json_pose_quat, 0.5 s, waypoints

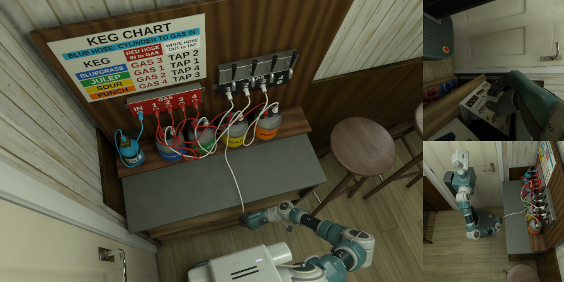R 346 -122 675, 47 46 -75, -62 78 9, 12, tips 15 31 125, 24 57 126, 6 61 125, -9 40 66, -22 40 59. Base. Camera 112 59 2057, 42 -4 -91, -10 -100 0
{"arm": {"position": [0.346, -0.122, 0.675], "rotation": [0.319, -0.296, 0.887, 0.155], "gripper": 0.012, "thumb": [0.015, 0.031, 0.125], "index": [0.024, 0.057, 0.126], "middle": [0.006, 0.061, 0.125], "ring": [-0.009, 0.040, 0.066], "little": [-0.022, 0.040, 0.059]}, "base": [0.000, 0.000, 0.000]}

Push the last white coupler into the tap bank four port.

{"arm": {"rotation": [0.320, -0.295, 0.887, 0.155], "gripper": 0.000, "thumb": [0.016, 0.042, 0.123], "index": [0.023, 0.050, 0.124], "middle": [0.006, 0.056, 0.124], "ring": [-0.010, 0.040, 0.064], "little": [-0.021, 0.040, 0.058]}}
